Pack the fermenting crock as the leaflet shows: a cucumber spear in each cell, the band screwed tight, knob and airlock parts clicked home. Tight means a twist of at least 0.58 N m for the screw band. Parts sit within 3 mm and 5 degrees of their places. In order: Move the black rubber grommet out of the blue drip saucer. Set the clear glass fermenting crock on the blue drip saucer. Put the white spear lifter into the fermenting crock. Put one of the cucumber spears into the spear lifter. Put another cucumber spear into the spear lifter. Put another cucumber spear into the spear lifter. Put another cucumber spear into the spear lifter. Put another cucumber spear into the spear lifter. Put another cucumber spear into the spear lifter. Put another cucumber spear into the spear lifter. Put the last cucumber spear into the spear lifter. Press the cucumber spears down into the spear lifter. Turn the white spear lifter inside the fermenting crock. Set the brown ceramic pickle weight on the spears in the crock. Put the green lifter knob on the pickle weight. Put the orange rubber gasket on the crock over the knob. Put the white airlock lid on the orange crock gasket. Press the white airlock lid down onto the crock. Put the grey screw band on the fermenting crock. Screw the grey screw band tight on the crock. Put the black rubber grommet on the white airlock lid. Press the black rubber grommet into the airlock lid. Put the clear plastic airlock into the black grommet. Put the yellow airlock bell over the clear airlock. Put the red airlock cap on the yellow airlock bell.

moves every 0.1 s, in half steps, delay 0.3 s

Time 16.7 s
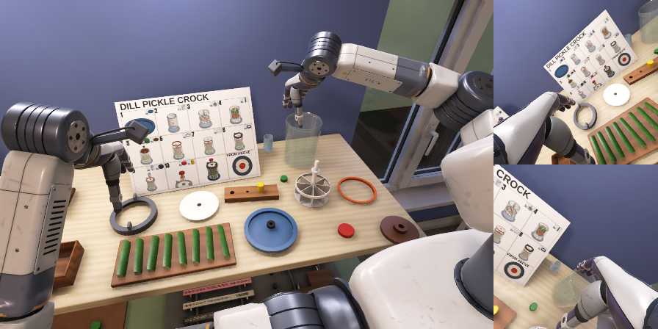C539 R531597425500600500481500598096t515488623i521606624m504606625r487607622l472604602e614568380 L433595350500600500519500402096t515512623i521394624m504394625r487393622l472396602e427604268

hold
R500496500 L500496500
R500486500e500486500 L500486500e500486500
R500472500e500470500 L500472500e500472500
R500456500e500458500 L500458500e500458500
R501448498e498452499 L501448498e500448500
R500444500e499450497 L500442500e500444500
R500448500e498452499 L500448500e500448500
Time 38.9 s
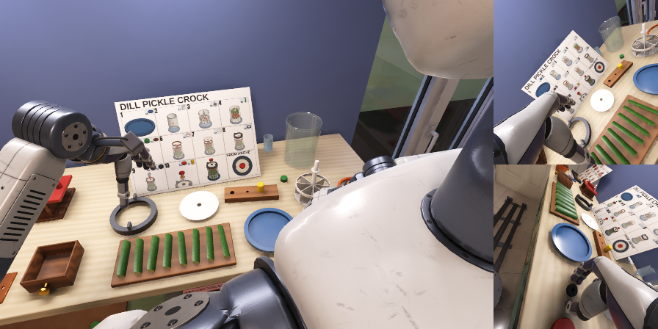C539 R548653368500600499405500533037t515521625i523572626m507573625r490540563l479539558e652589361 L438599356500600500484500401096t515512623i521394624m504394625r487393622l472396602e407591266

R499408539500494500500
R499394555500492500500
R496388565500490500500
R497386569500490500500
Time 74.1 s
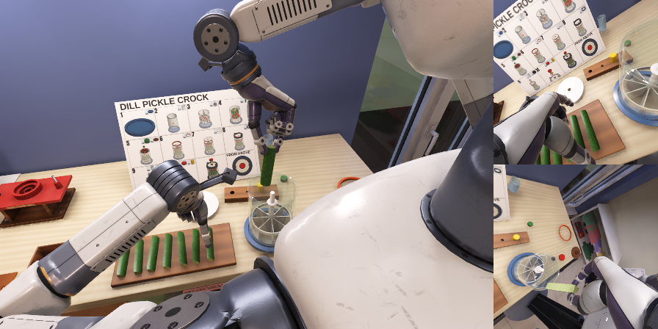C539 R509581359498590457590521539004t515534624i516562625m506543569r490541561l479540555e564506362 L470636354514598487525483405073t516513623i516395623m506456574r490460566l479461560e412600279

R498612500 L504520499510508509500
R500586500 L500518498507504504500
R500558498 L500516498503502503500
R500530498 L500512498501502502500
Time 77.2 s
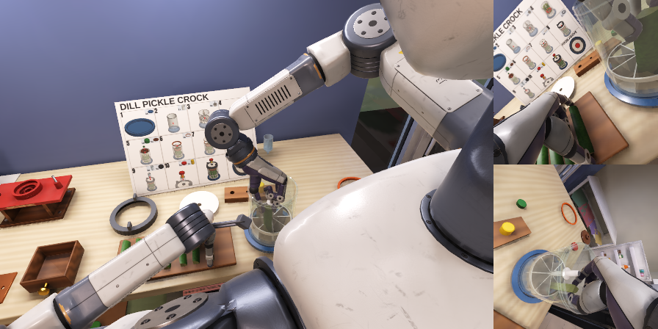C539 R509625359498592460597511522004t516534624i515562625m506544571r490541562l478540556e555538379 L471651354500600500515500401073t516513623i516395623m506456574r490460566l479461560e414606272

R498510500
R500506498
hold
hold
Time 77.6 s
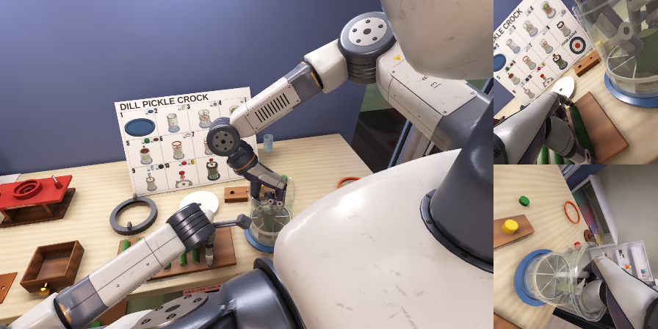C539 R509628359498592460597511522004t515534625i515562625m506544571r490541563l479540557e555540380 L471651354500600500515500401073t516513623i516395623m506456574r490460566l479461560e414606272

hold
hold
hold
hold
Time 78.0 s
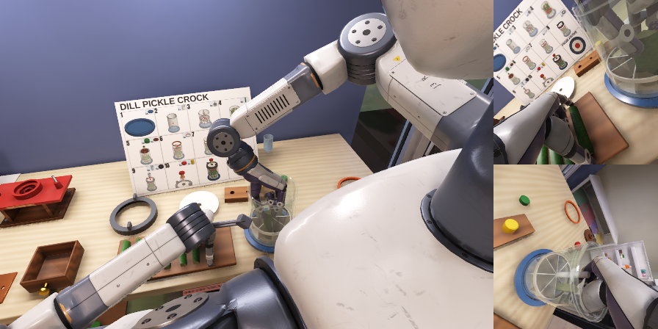C539 R509629359498592460597511522004t515534625i515562625m506544571r490541563l479540557e555541380 L471651354500600500515500401073t516513623i516395623m506456574r490460566l479461560e414606272

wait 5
Rt501503499
hold
hold
Rt500501500
hold
hold
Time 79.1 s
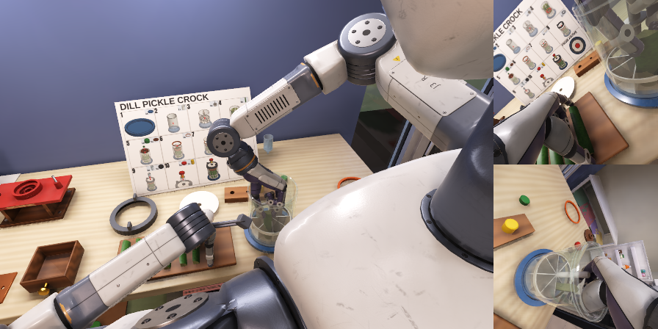C539 R509629359499592460597511522003t515535624i515562625m506544571r490541563l479540557e554541380 L471651354500600500515500401073t516513623i516395623m506456574r490460566l479461560e414606272

hold
Rt500502499
hold
hold
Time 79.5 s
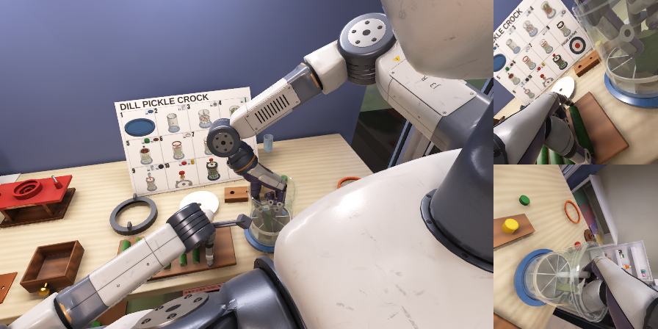C539 R509629359499592460597511522003t515534625i515562625m506544571r490541563l479540557e554541380 L471651354500600500515500401073t516513623i516395623m506456574r490460566l479461560e414606272

hold
hold
hold
hold
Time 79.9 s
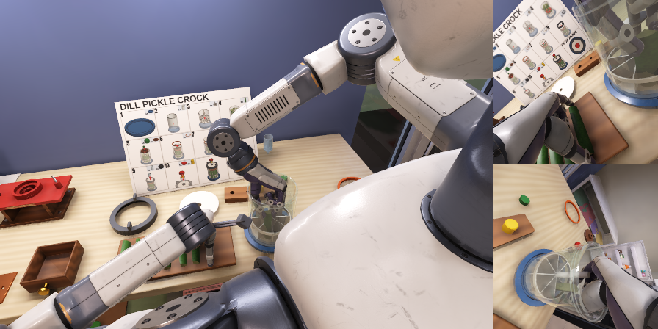C539 R509629359498592460597511521003t515535624i515562625m506544571r490541563l479540557e555541380 L471651354500600500515500401073t516513623i516395623m506456574r490460566l479461560e414606272

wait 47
Rt499501500i500498500 Lt499495501i499512502
Rt500501500i500499500
Rt500498500i500502500 Lt500495501i500510501
Lt500491503i500505502
Lt501485504i501508502m500500498r500500498l500499498
Lt500482504i500513503m500500497r500500497l501500497
R498494500t500498500i500499500 Lt500484503i500515502m500500497l501500497
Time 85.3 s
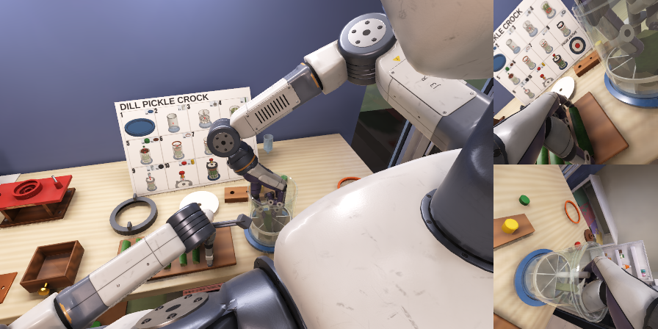C539 R509629359498592460597511521004t515534624i515563626m506544571r490541563l479540557e555541380 L471651354500600500515500401069t515512623i515402624m506456574r490460566l479461560e414606272

R498482500 Lt500485503i500516502m500500497r500500497l501500497
R498458500500498500500 Lm500500497r500500497
R499426498500494500500 Lm500500497l500500498
R494408499502478500500t501498500 Lm500500497r500500497l500500498
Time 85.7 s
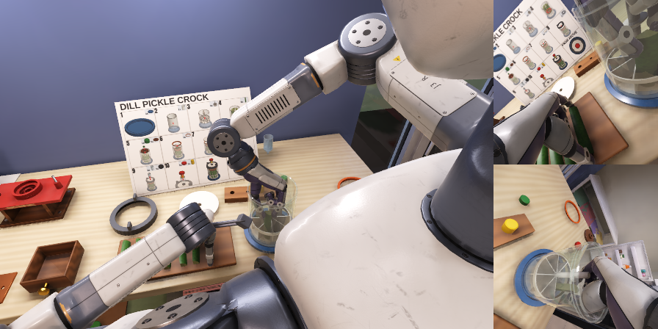C539 R509629359498592460597511521005t515534624i515564625m506544571r490541563l479540557e555541380 L471651354500600500515500401067t515509624i515400625m506456571r490460564l479461557e414606272

R490414498500442500500t500498500m500500501r500500501l500500501
R484432496500412500500i500501500m500500502r500500502e484478482 L500496500m500500497r500499497l500499498
R481444493498396501500l500500502e486496490 L500484500
R481450493498394501500m500500502r500500502e494504499 L496466501495494495500m500500497l500499498
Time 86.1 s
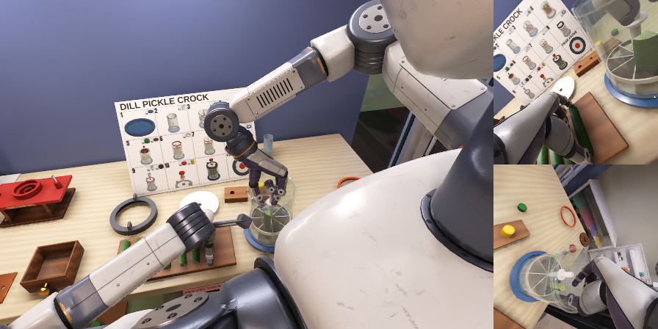C539 R509616359500592460596512527006t515532624i516563625m506544571r490541563l479540557e557534378 L471651354500600499515499401067t515510624i515401625m506456568r490460560l479461554e414606272

R483454494498396501500t500499500e500484492 L489450501483484484500m500499498r499499498
R483454492498396501500e507456481 L481438503470474470500
R484452490498394501500m500500501e516432469 L473434502459466459500
R484454490498394500500e529438476 L471430501450460451500r500498499l500499499
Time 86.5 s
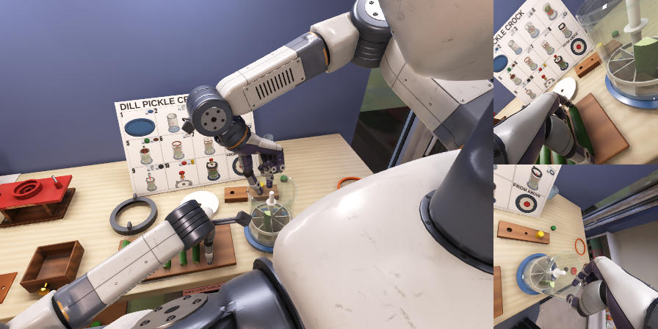C539 R506604358524591467559513579008t515531624i516564625m506544573r490541565l479540559e555531376 L471648354501600499516498401067t515510624i515401625m506456564r490459558l479460552e413605273

R482456489498394500500e539460491 L475430500449458448500
R482460489498396500500e546480507 L483432502449458448500
R482464489498396500500e550504525 L491436504448458450500
R480468489498396500500 L499436504446460450500
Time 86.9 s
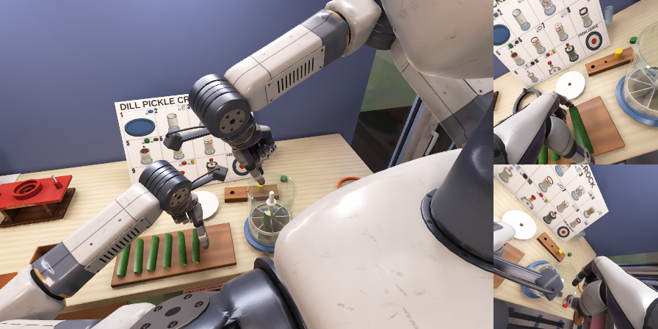C539 R504595357540591490492515599009t515530624i516564625m507544574r490541566l479540559e558521372 L467635353529593477533468411067t515510624i515401625m506455563r490458556l478459551e411599277

R479472487497394497500 L507438504449460448500
R477474486499394498500 L514438503449458448500
R474478487499396498500 L520440503449458448500
R474482487499396498500e548542532 L522442501450460451500
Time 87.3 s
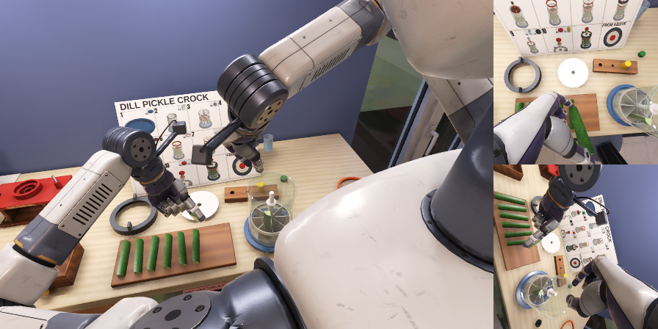C539 R500587356538591518430516569009t515530624i516564625m507544574r490541566l479540559e567520375 L467621353566565463537429440067t515510624i515401625m506455563r490457556l478458550e411596283

R472486489499394498500e539550532 L523448499454464454500
R470490488499394498500e526556529 L518456500462470462500
R466494489499396498500 L513468499474478473500
R463496491500398498500 L508482500483488484500
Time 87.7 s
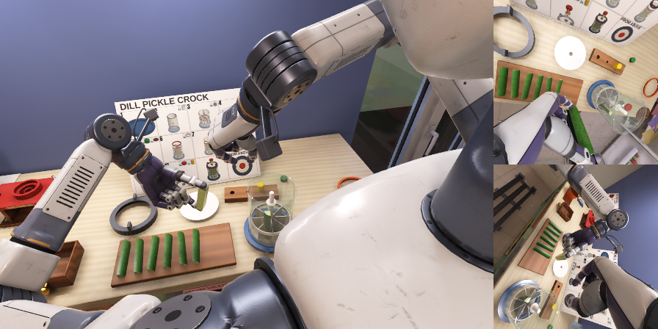C539 R494583354519590539402518506009t515530624i516564625m507544574r490541566l479540559e577526381 L471607354592525471519405477067t515510624i515401625m506455563r490457556l478458550e412597285

R465498493500406498500 L504492501492494492500
R469500492500420498500
R479502495500442500500
R486500497500466500500 L499500498
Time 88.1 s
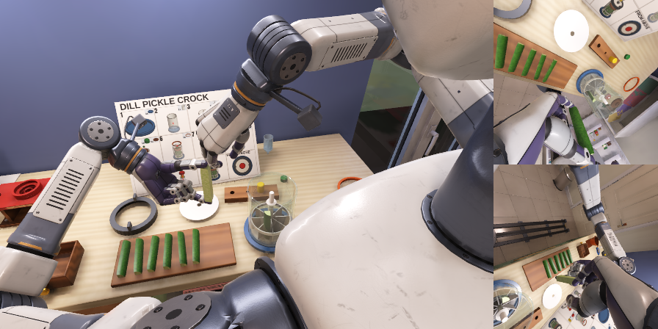C539 R486581352490590543422520440009t515530624i516564625m507544574r490541566l479540559e579538387 L474599354599501484501400499067t515510624i515401625m506455563r490457556l478458550e412598284

R494500499500484500500
hold
hold
hold
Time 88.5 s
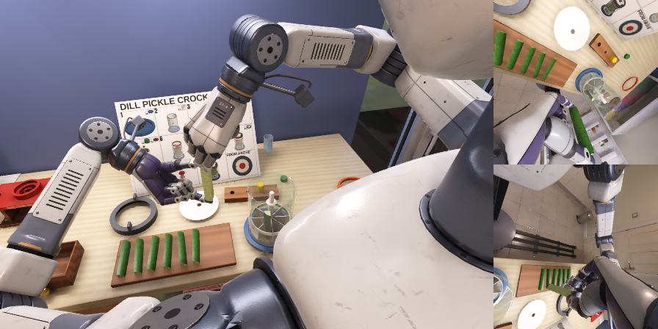C539 R481581351474590535454521414009t515530624i516564625m507544574r490541566l479540559e575547388 L474599354599500485500400500067t515510624i515401625m506455563r490457556l478458550e412599284

R497508503t500497500i499502500
R495516505
R490524508
R489526512i500501500e496510501
R489522512e498508501
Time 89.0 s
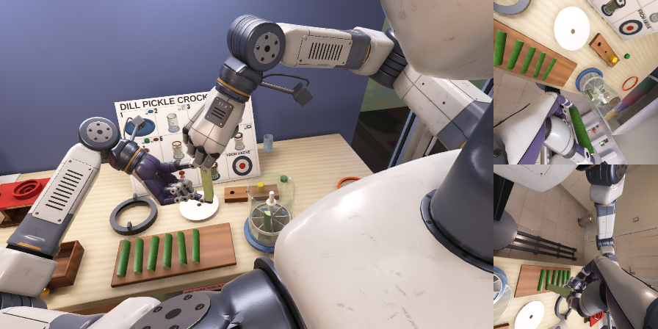C539 R481581351473590535456521413010t515529624i515564625m507544574r490541566l479540559e574547388 L474599354599500485500400500067t515510624i515401625m506455563r490457556l478458550e412599283

R489516510e498508501
R493510504e494502499
Re498500500
R500500500
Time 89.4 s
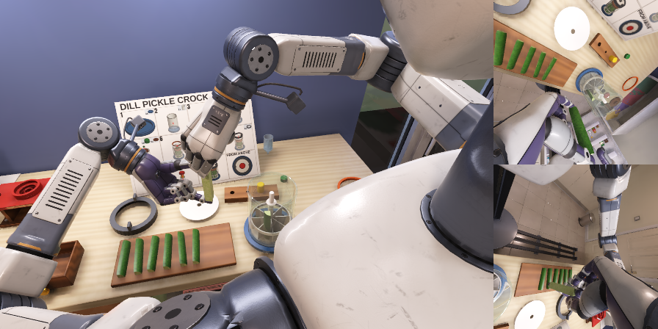C539 R479586353473590535456521413013t515527624i515566625m507544574r490541566l479540559e573549389 L474599354599500485500400500067t515510624i515401625m506455563r490457556l478458550e412599283

hold
hold
Rt500504500i500495500
hold
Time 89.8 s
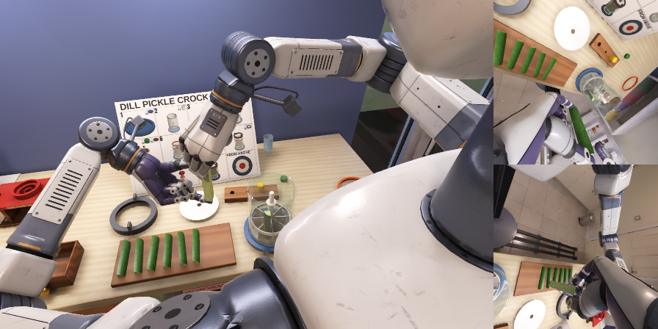C539 R478587353473590535456521413013t515527624i515566625m507544574r490541566l479540559e573550389 L474599354599500485500400500067t515510624i515401625m506455563r490457556l478458550e412598283

Rt500504500i500495500
Rt500503501i500499500
Rt500501500
Rt500503499i501494498m500500499
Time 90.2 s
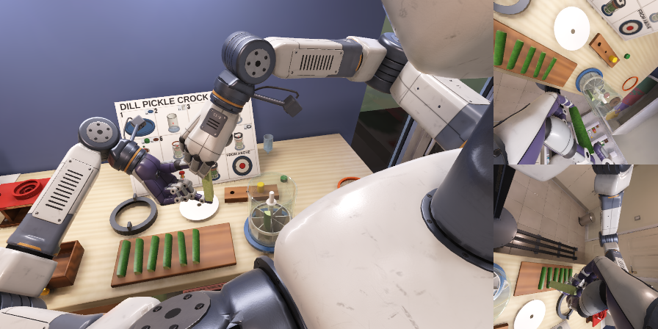C539 R478587353473590535456521413008t515531624i515562626m507544574r490541566l479540559e573550389 L474599354599500485500400500067t515510624i515401625m506455563r490457556l478458550e412598283

Rm500500497r500500498l500500498 Lt498485503i501514502
Rt500504499i501493499r500500497
Rm500500497l500500497
Rm500500497r500500497
Rm500500497l500500498
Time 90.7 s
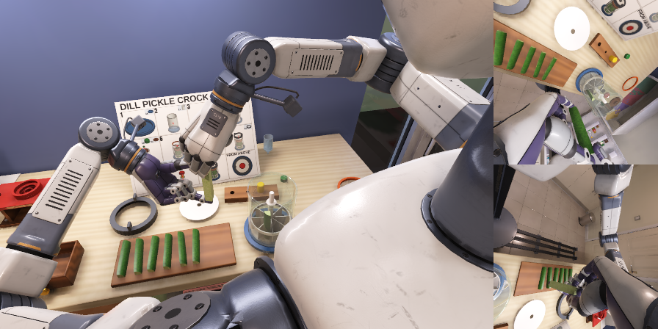C539 R478587353473590535456521413007t515531624i515561625m507544573r490541565l479540559e573550389 L474599354599500485500400500067t515510624i515401625m506455563r490457556l478458550e412598283

Lt499489502i500511502
Lt500496501i500504501
L498500500t500501500i500499500
Lt500503499i500497500
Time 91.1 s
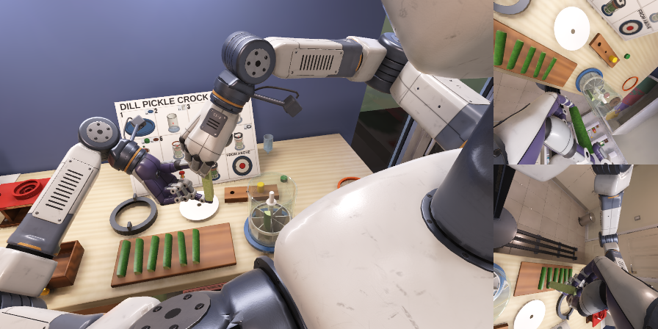C539 R478587353473590535456521413007t515531624i515561626m507544569r491541561l478540556e573550389 L474599354599500485500400500067t515510624i515400625m506455563r490457556l478458550e412598284

L496498501t499503499i500495499
L487498503i500494498m500501505r500502504l501502502
R502500500 L476500504502502500500t500501500i500497499m500500506r500501504l500502505
R511496498500502500500 L455506507507506506500t500499500i500499500m500500506r500502507l500501504
R521490497500510500500 L440514510513510514500m500500506l500501506
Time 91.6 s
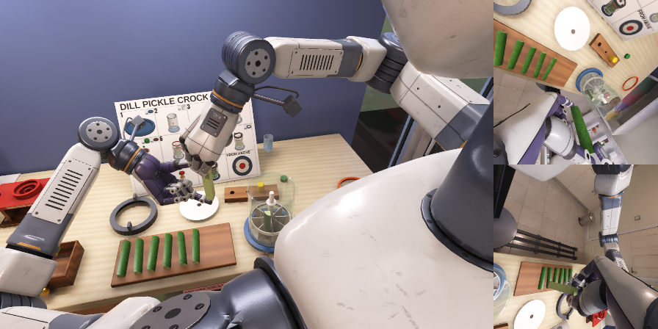C539 R478587353473590535456521413006t515531624i516560626m507544569r491541561l478540555e573550389 L474599354599500484500400500072t515512623i515396624m506455563r490457556l478458550e412598283

R523470497500534500500 L453522509521516522500m500501505r500500504
R521450499500560500500 L479528503526522527500r500500502l501501504
R518432500500580500500 L496530499528524529500i500501500r500500502e491478502
R518424500500592500500 L498530500530524530500m500500501e488472499
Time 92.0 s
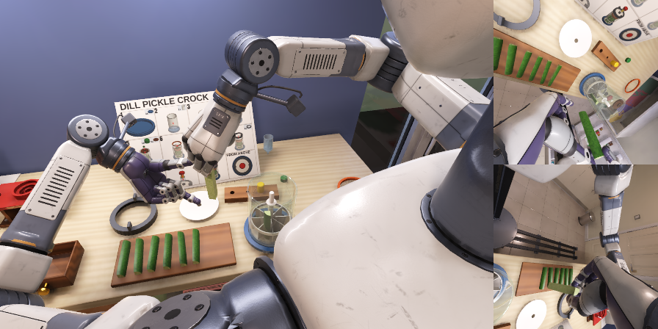C539 R480586353475590536452521415006t515531624i516560626m507544569r491541561l478540555e576547389 L464601356598507480505400494073t515513622i515393623m506456571r490460563l478461557e412596284

R520424501500598500500e501388453 L498530500530524528500r500500501
R524428504500602500500e497390444 L500532498530524528500
R531438508500600500500e497404444 L503532497530524530500
R541450510500600500500e499420444 L503532497530524530500
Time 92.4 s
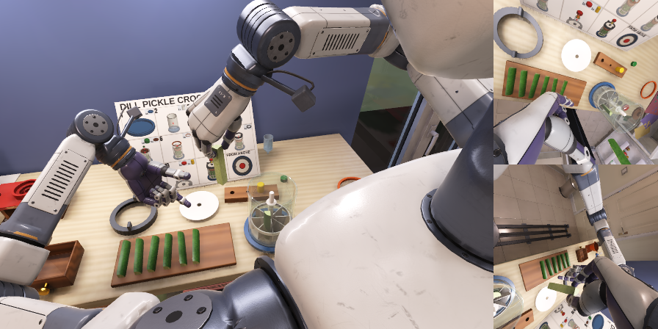C539 R485574354494590543419521446006t515531624i516560626m507544569r491541561l478540555e578534385 L463607356591527469520405476072t515512623i515395624m506456574r490459565l479461559e410593285

R554464513500600500500e504432450 L503530497530524530500
R562478515502600500500e507444454 L505532497530524530500
R568492519500600500500e508454461 L505532497530524530500
R568504519500600500500 L503532497530524530500
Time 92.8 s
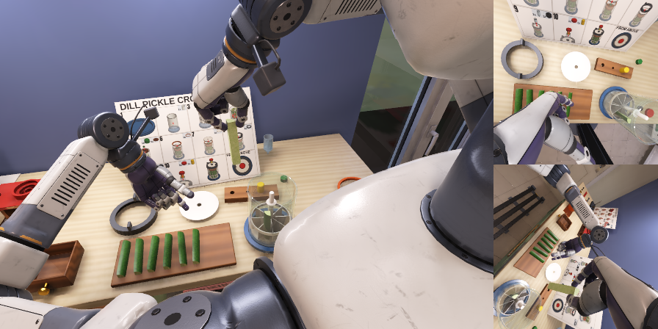C539 R492562355523590537403521510006t515531624i516560626m507544569r491541561l478540555e578515374 L462614355578551463531418453072t515512623i515395623m506456574r490459565l479461559e410592284

R561518519500600498500 L503532495530524530500
R551534517500600498500 L505534495530524528500
R538550513499600498500t501505499e474494487 L505534495528524528500e501516478
R526562511500600500500e465502491 L503534495528524528500
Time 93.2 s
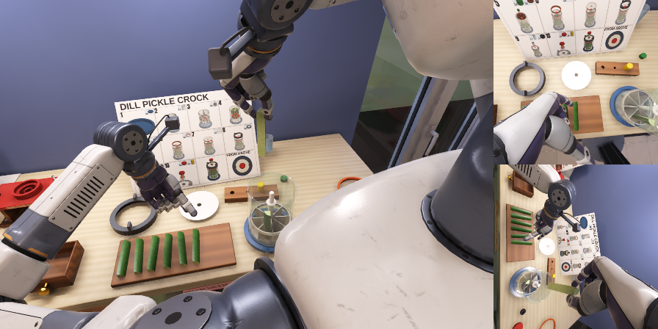C539 R505559357540590515430520569006t515531624i516560626m507544569r491541561l478540555e580505367 L462621354559573464537437432072t515512623i515395623m506456574r490459565l479461559e409592281

R515572508500600500500e457512500 L504534493530524528500
R509582506500598500500e455522507 L504534493530524530500
R505592505500596500500e457530516 L504534493530522528500
R505602505500586500500e462538522 L506534493528522528500
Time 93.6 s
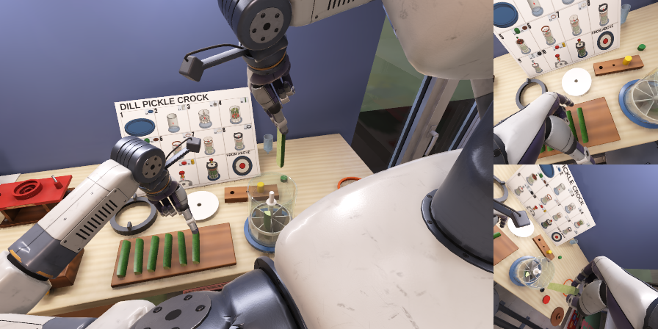C539 R514568359540590485490520597006t515531624i516560626m507544569r491541561l478540555e576504364 L462628354537589472534459415072t515512623i515395623m506456574r490459565l479461559e409595277

R503614505500558498500 L503532495525520525500
R501622502500526500500 L503528495521518522500
R500616500500506500500 L503526497517514516500
R500602498 L501524496514510512500
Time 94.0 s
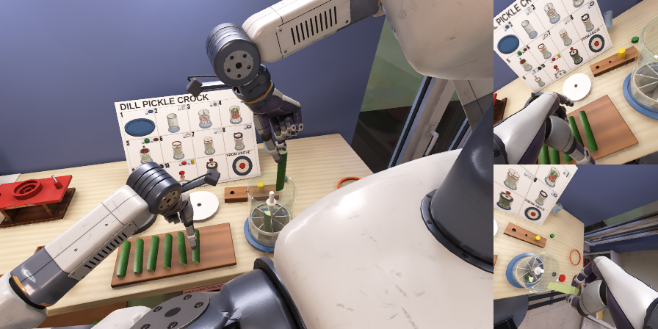C539 R515586359523590464551520584006t516531624i516560626m507544569r491541561l478540555e568509367 L462636353515598487525483405072t515512623i515395623m506456574r490459565l479461559e409596271

R500574498e480546522 L503522497509506506500
R500548500e492542523 L500518498505504503500
R500522500e500528516
L500504500
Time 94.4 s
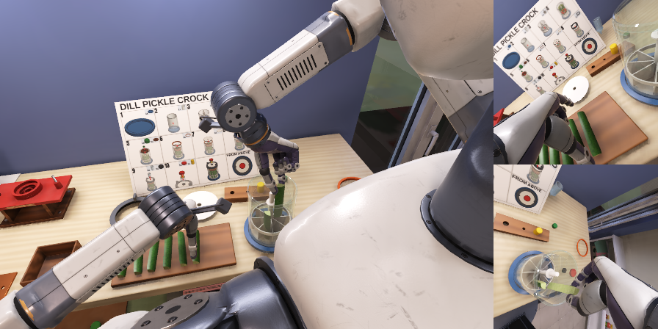C539 R515608359520590461560520577006t516531624i516560626m507544569r491541561l478540555e561520372 L462641352502600498516498401072t515512623i515395623m506456574r490459565l479461559e409598267

hold
hold
hold
hold
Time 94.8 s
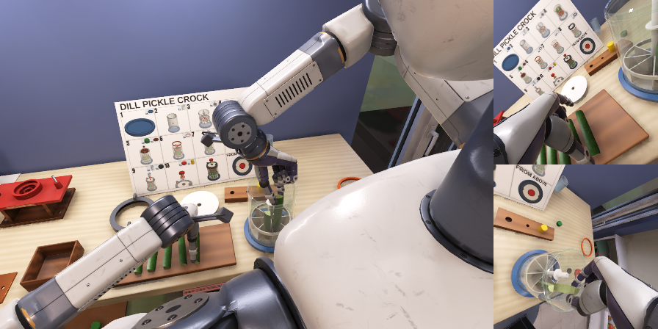C539 R515615359520590461560520577006t516531624i516560626m507544569r491541561l478540555e560526376 L462643352500600500515500401072t515512623i515395623m506456574r490459565l479461559e410599265

hold
hold
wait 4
R500502498502488499500 L500508500
R501504494505480497500t500503499i500496499 L500516500500498502500
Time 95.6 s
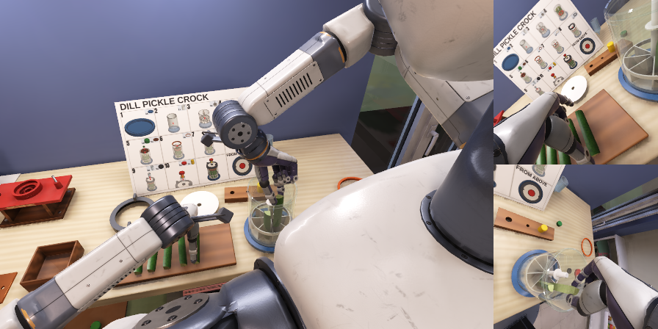C539 R515615359520590461560520577006t516531624i516560626m507544569r491541561l478540555e560526375 L462643352500600500515500401072t515512623i515395623m506456574r490459565l479461559e410599265

R501506494505484497500i500497499 L499526498
R499510498t500502499m500500501r499500501 L498528500
R500516500l501500501 L500528500
R500524500 L500522502
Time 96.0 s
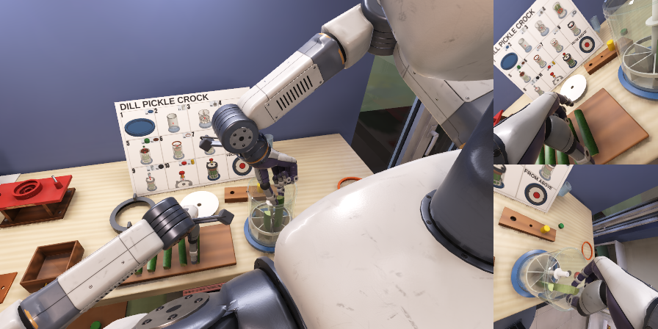C539 R515615359524591465554518582006t516531624i515560626m507544569r491541561l478540555e559525375 L462645352500600500515500401072t515512623i515395623m506456574r490459565l479461559e410599265

R500530502m500500501r500500501 L500514500
R500534502e493530513
R499536504e497542520
R499536504t500502500l500500501e497544520
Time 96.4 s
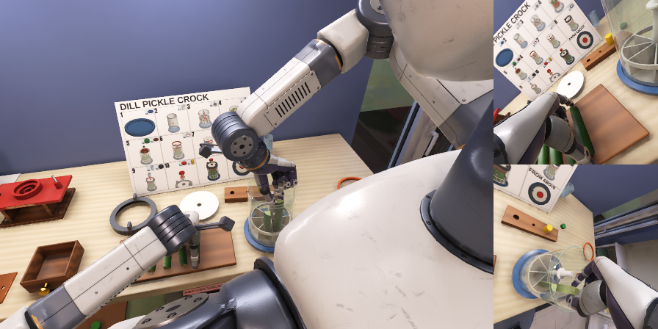C539 R515619359524591466553517583007t516531624i515560626m507544569r490541562l479540556e557527375 L462650352500600500516500401072t515512623i515395623m506456574r490459565l479461559e411601265

R499530504e495528511
R500524502i500498499m500500501
R500516500
R500510498
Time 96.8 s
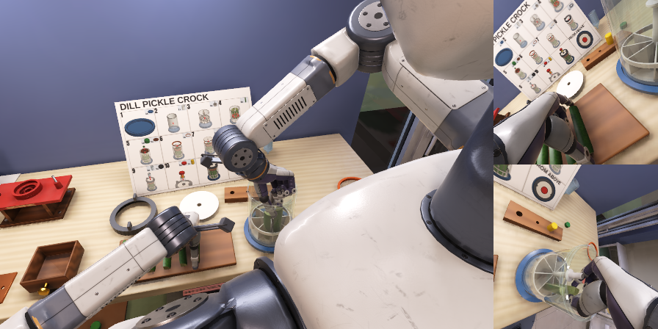C539 R515626359525591466553517583007t515530624i515560626m507544570r490541563l479540557e556534378 L462651352500600500516500401072t515512623i515395623m506456574r490459565l479461559e411601265

R500506500
R500502500500498500500
hold
hold
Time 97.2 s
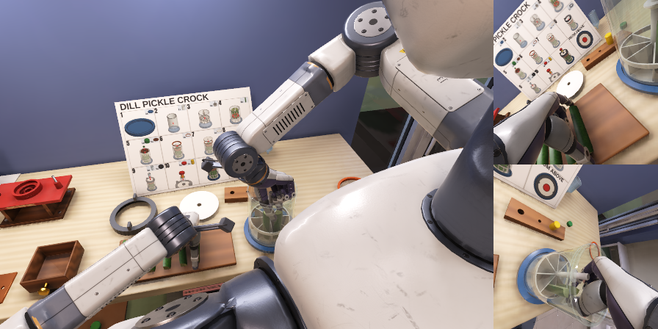C539 R515629359524591466553517583007t515530624i515561626m507544571r490541563l479540557e555536378 L462651352500600500516500401072t515512623i515395623m506456574r490459565l479461559e411601265

hold
hold
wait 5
Lt500491502i499512502
Rt500501500i500499500
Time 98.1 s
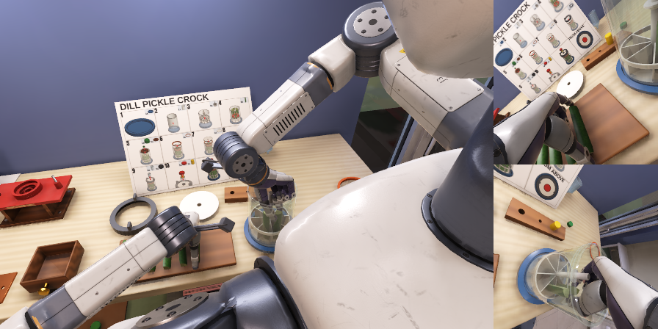C539 R515629359525591466552517584007t515530624i515560625m507544571r490541563l479540557e555536378 L462651352500600500516500401072t515512623i515395623m506456574r490459565l479461559e411601265

Rt500499500i500501500 Lt500494502i500506502
Rt500498500i500502500 Lt500492503i500507502m500500499
Lt500488504i501512503m500500497r500500498l500499498
Lt500485504i501516503r500500497l501500497
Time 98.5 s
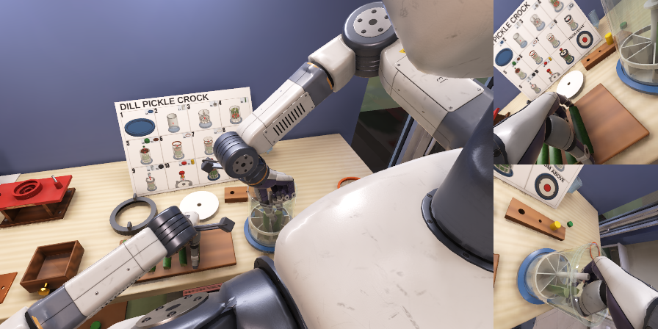C539 R515629359525591466552517584007t515530625i515561626m507544571r490541563l479540557e555536378 L462651352500600500516500401069t515511622i515399624m506456574r490459565l479461559e411601265

R500498500t500501500i500502500m500500501r500500501l500500501 Lm500500497l501500497
R500486500m500500502r500500502 Lm500500497r500500497l501500497
R500466500l500500502 L500498500m500500497r500500497
R500434502m499500502r500500502 L500486500
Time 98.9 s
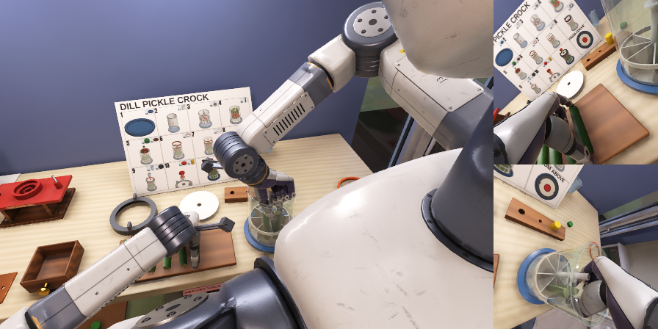C539 R515629359525591466552517584010t515529624i516562626m507544571r490541563l479540557e555536378 L462650352500600500516500401067t515509624i515399625m506456572r490459563l479461557e411601265

R497406503500490500500 L502472500497498495500t500487503m500500497r500500497l500500498
R488384514500458500500 L503454503485488484500
R480376522500426500500r500500501e537430476 L505442505472476472500
R474372529498406500500e547434477 L508434510458466461500m500500497r500499498l500499498
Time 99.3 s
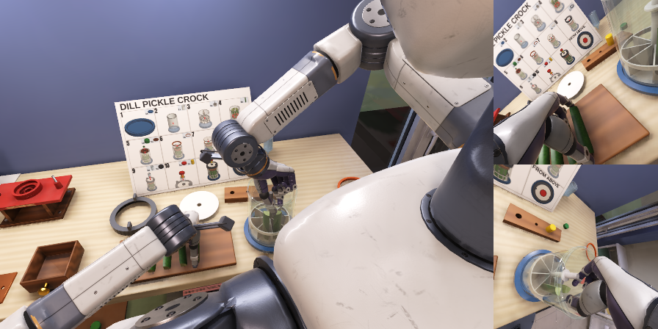C539 R515620360525591466552517584009t515530624i516564625m506544573r490540565l478539559e557533378 L462649352500600500516500401067t515509624i516399625m506456568r490459560l479461555e411601265

R472372530498398500500e558442483 L510432511452462453500
R474374531498396500500e568456492 L512432509448460450500
R476374531500394500500e577466498 L510432509448458450500m500499498r499499499l500499499
R478374530500394500500e582480504 L511434507447458448500
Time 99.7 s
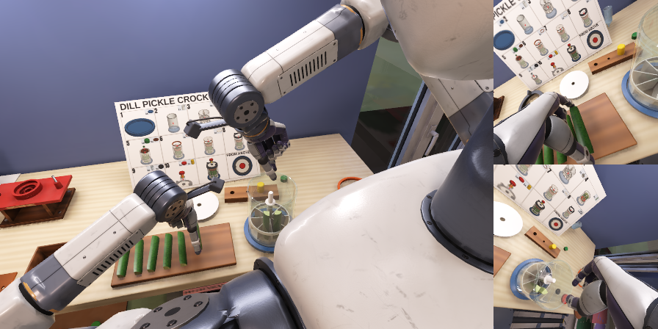C539 R510592365539591485496518598009t515530624i516564626m506544574r490540566l478540559e567517373 L464636353527594479532470410067t515510624i516399625m506456564r490459557l479460552e410598275

R476378529500394498500e576494508 L511436507449458448500
R467390525500394498500e559508512 L511438505448458450500r500499499l500499500
R453406515500394498500e533518516 L512438503446458450500
R429440497500394498500e497530522 L512438501448458450500
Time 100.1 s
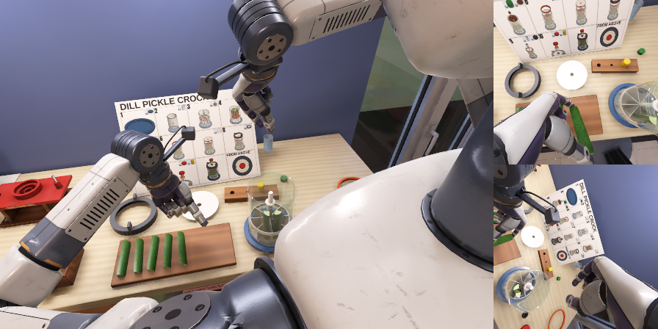C539 R506570372541591511439518577009t515530624i516564626m506544574r490540566l478540559e579512373 L468623353560571464537435434067t515510624i516399625m506455563r490458557l478459551e411597282

R411476478499394498500e467542527 L512440501450460451500
R415518459500396498500e457556531 L511446498454462454500
R433548445500394500500e466572537 L511454498459468459500
R463578431500394500500e479586542 L509466498470476470500
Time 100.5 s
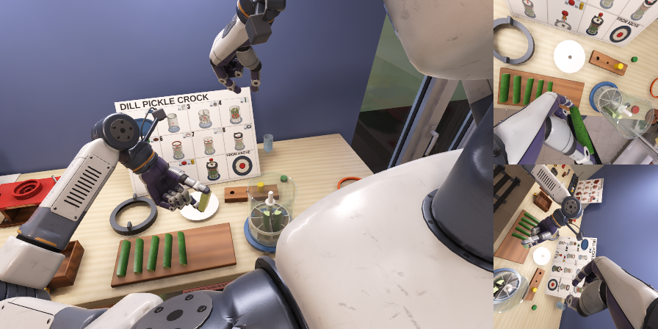C539 R495554374524590536403519517009t515530624i516564626m506544574r490540566l478540559e585515376 L472609354589533468524407471067t515510624i516399625m506455562r490457556l478458551e412597286

R488596425500396500500e486596542 L508478500482486481500
R499600428500404500500e487596536 L504490499492492492500
R501590436499416498500e483588527 L502498500
R499566452499438498500e484566517 L500500500500500498500
